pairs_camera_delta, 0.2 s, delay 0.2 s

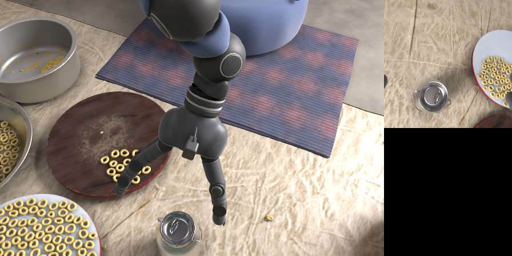R -36 124 600, -29 87 41, -95 -32 2, 152, tips 0 -92 177, 15 91 178, -15 91 178. Camera 882, -1 -59 -81

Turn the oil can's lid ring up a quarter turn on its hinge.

done
